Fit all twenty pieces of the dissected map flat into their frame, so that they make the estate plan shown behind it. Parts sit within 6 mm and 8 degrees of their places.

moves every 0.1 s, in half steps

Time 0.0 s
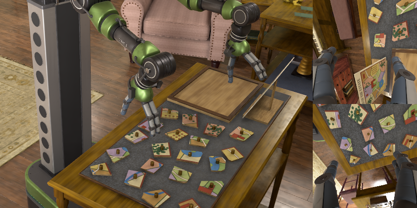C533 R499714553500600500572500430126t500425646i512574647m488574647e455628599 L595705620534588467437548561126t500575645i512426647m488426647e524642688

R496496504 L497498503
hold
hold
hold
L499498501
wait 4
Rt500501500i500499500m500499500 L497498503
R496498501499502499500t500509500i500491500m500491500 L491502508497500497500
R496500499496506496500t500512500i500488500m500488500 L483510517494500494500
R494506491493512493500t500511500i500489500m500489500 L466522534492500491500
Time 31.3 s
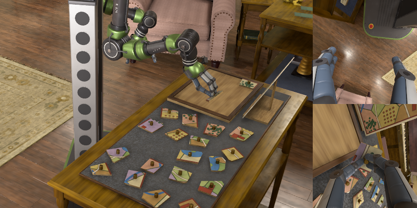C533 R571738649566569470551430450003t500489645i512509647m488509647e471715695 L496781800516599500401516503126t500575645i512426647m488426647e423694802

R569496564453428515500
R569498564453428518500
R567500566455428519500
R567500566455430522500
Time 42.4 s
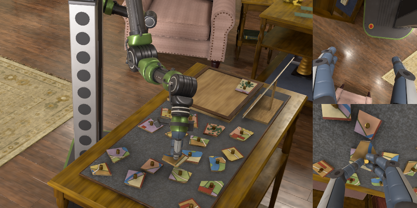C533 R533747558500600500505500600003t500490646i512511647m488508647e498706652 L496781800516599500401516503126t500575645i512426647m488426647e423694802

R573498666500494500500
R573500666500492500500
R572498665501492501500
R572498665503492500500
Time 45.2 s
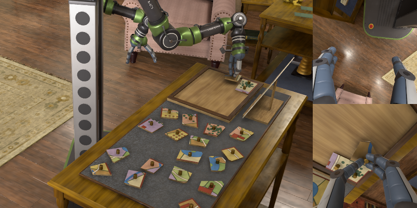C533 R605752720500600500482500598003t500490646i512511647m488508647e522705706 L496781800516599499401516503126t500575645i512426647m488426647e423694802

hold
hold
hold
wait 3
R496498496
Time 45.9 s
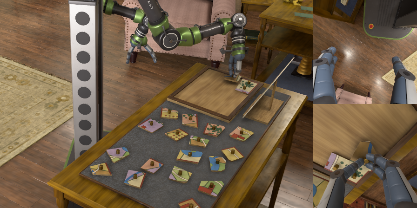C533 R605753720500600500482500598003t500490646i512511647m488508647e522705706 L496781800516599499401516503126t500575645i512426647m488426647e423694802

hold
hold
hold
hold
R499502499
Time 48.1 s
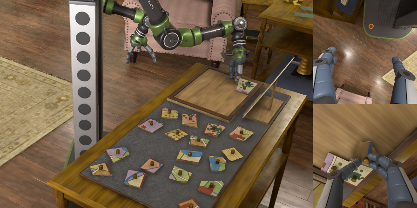C533 R607757719500600500482500598015t500484646i512516647m488516647e523704706 L496781800516599499401516503126t500575645i512426647m488426647e423694802

R497482500
R496466499
R489454489
R476452473500502500500
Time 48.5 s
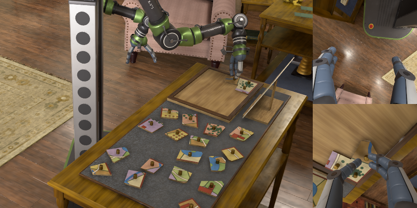C533 R606752719500600500482500598015t500484646i512516647m488516647e523705706 L496781800516599499401516503126t500575645i512426647m488426647e423694802

R454460444500504500500
R432472419500506500500
R409486393500508500500
R398494379500510500500
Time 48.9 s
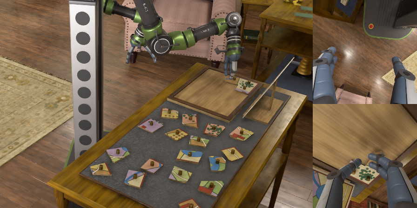C533 R596748706500600500485500599015t500484646i512516647m488516647e514709700 L496781800516599499401516503126t500575645i512426647m488426647e423694802

R393498370499510501500
R390500367499510501500
R388500369499510501500
R388500369499510501500
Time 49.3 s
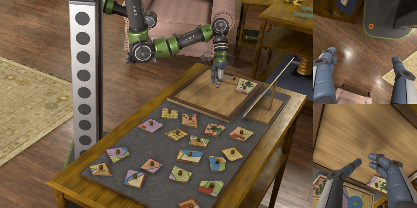C533 R579748685500600500491500600015t500484646i512516647m488516647e497715692 L496781800516599499401516503126t500575645i512426647m488426647e423694802

R388500369499510501500
R388500369499510501500
R388502369500508500500
R390502370500508500500
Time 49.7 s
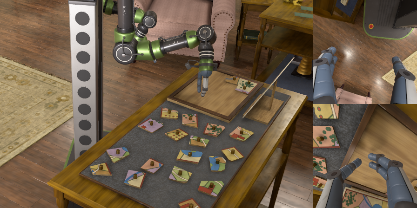C533 R561748663500600501496499600015t500484646i512516647m488516647e480716690 L496781800516599499401516503126t500575645i512426647m488426647e423694802

R390502367499510501500
R391502369497510500500
R391502369497510500500
R391502369497510500500
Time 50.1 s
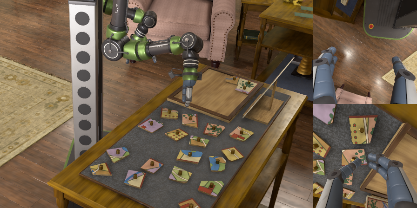C533 R544748642500600501501499600015t500484646i512516647m488516647e470715695 L496781800516599499401516503126t500575645i512426647m488426647e423694802

R390500367499510501500
R390500367499510501500
R390502367499510501500
R391502366497510500500
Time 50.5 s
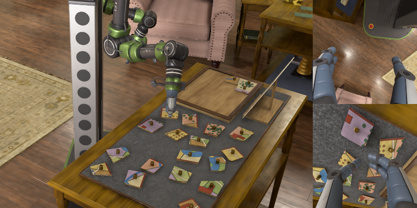C533 R527748621500600501507499600015t500484646i512516647m488516647e471715700 L496781800516599499401516503126t500575645i512426647m488426647e423694802

R391502366497510500500
R391502366497510500500
R390502364499508501500
R390502364499508501500
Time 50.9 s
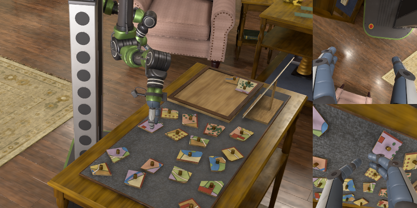C533 R509749600501600501512499599015t500484646i512516647m488516647e478716695 L496781800516599499401516503126t500575645i512426647m488426647e423694802

R390500364499510501500
R390500364499510501500
R390500364499510501500
R391500366499510501500
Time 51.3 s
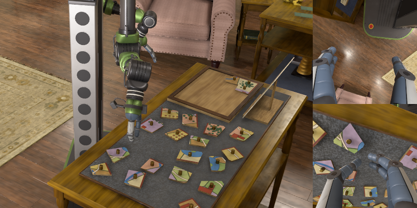C533 R492749579500600501517499598015t500484646i512516647m488516647e482715680 L496781800516599499401516503126t500575645i512426647m488426647e423694802

R391502366499510501500
R393506367497510500500
R401514379497508500500
R412520396499508501500
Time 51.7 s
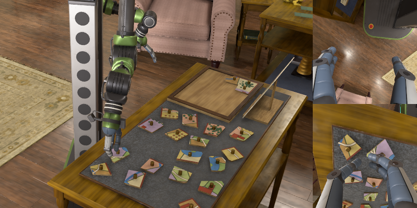C533 R475751558501600501522499597015t500484646i512516647m488516647e481712661 L496781800516599500401516503126t500575645i512426647m488426647e423694802

R436520423
R460516450
R482510476
hold
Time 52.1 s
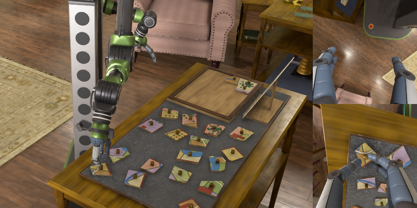C533 R468754550500600501524499597015t500484646i512516647m488516647e478708652 L495781800516599500401516503126t500575645i512426647m488426647e423694802

R499502499497500500500
hold
hold
hold
R503512503
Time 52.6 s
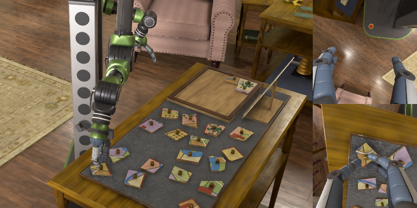C533 R468754549500600500524500597015t500484646i512516647m488516647e478708652 L495781800516599500401516503126t500575645i512426647m488426647e423694802

R503526503t500505500i500495500m500495500
R503532503t500506500m500494500
R503528503t500506500i500494500m500494500
Rt500506500i500494500m500494500
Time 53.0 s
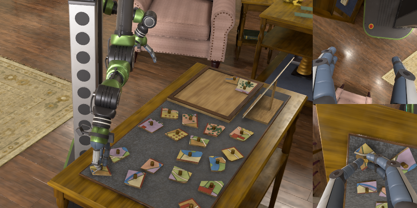C533 R469758550500600500524500597006t500489646i512512647m488511647e478708653 L496781800516599500401516503126t500575645i512426647m488426647e423694802

Rt500501500i500494500m500494500
R500502503t500502499i500498499m500496499
Rt500504498i500498498m500498498
hold
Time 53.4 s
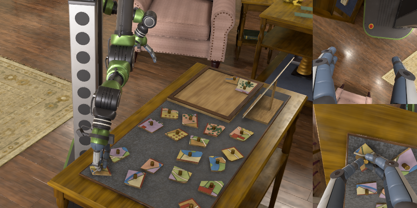C533 R469759550500600500524500597002t500490646i512510647m488509647e478708653 L495781800516599500401516503126t500575645i512426647m488426647e423694802

R500496500m500499499
R501478501
R503458503
R511440511
R525436526500498500500
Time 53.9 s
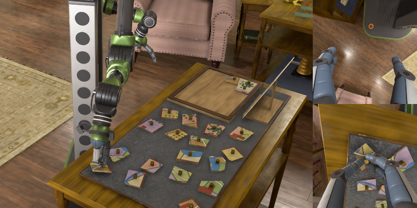C533 R469754550500600500524500597002t500490646i512510647m488509647e478708653 L495781800516599500401516503126t500575645i512426647m488426647e423694802

R552446553500494500500
R578462580500490500500
R601478606500488500500
R612488620500486500500
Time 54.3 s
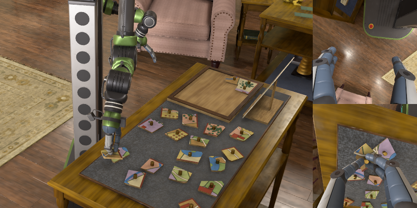C533 R479748560500600500520500598002t500490646i512510647m488509647e481712662 L495781800516599500401516503126t500575645i512426647m488426647e423694802

R616494630500486500500
R617496634500486500500
R616498638501486499500
R612498640501484499500
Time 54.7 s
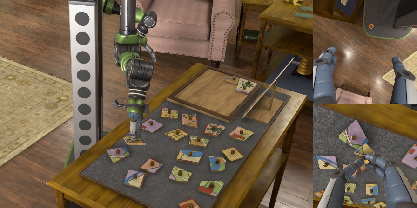C533 R498747581499600499513501599002t500490646i512510647m488509647e483715680 L496781800516599500401516503126t500575645i512426647m488426647e423694802

R609498643501484499500
R607498644501484499500
R606498645501486499500
R604500647501486499500
